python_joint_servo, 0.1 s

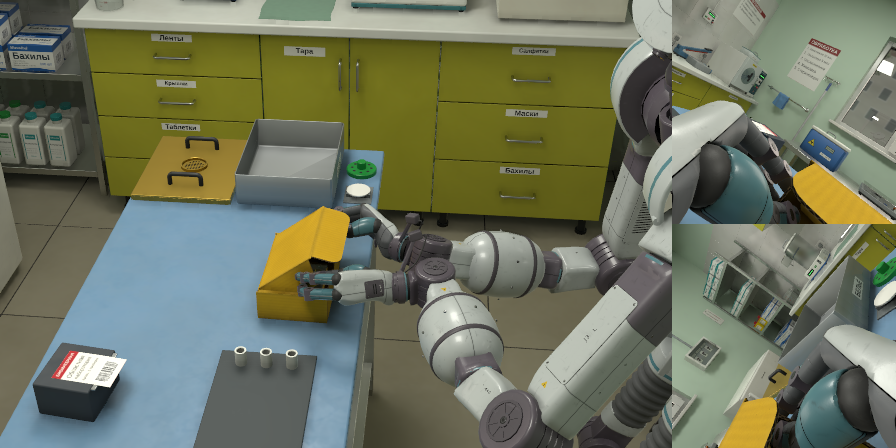R joints 14 9 -16 110 -64 -51 156, 710 -226 106, 99 14 -4, 14 -99 -1, 0, tips 21 50 152, 30 68 156, 6 71 153. L joints 54 27 -77 106 -43 -83 156, 715 -28 105, 86 -42 -27, -49 -82 -29, 9, tips 21 -45 154, 30 -76 157, 6 -72 154. Torso joints 533. Base. Camera 511 1496 1247, 8 -83 -55, -100 -10 0
right.servo_j([0.247, 0.163, -0.282, 1.918, -1.116, -0.884, 2.719])
right.gripper.move(0.000)
right.move_thumb(0.021, 0.050, 0.152)
right.move_index(0.030, 0.068, 0.156)
right.move_middle(0.006, 0.071, 0.153)
left.servo_j([0.941, 0.470, -1.345, 1.856, -0.753, -1.449, 2.729])
left.gripper.move(0.009)
left.move_thumb(0.021, -0.045, 0.154)
left.move_index(0.030, -0.076, 0.157)
left.move_middle(0.006, -0.072, 0.154)
torso.move(0.533)
base.move(0.000, 0.000, 0.000)

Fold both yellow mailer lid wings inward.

right.servo_j([0.249, 0.166, -0.283, 1.915, -1.108, -0.879, 2.712])
right.move_thumb(0.023, 0.059, 0.149)
right.move_index(0.029, 0.054, 0.151)
left.servo_j([0.943, 0.472, -1.345, 1.855, -0.746, -1.440, 2.723])
left.gripper.move(0.012)
left.move_thumb(0.021, -0.042, 0.154)
left.move_index(0.030, -0.076, 0.156)
left.move_middle(0.006, -0.075, 0.154)
